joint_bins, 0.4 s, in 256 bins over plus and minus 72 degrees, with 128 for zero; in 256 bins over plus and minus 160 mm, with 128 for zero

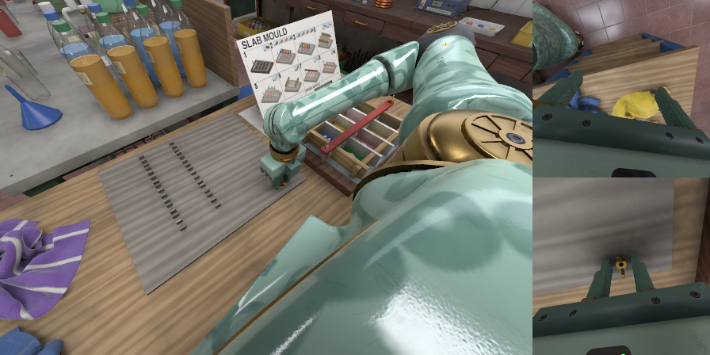R joints 101 79 -118 136 95 -86 94, 322 -323 842, -1 -1 -100, -16 -99 1, 30. L joints 82 128 -72 117 135 -107 -10, 204 578 1012, 1 0 -100, 58 82 1, 110. Torso joints 284. Base. Head -48 54. Camera 137 -54 1309, 39 -44 -81, -74 -67 0

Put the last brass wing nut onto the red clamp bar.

129 129 129 129 130 126 128 0 128 128 128 128 128 128 128 255 128 128 128 128 128 128
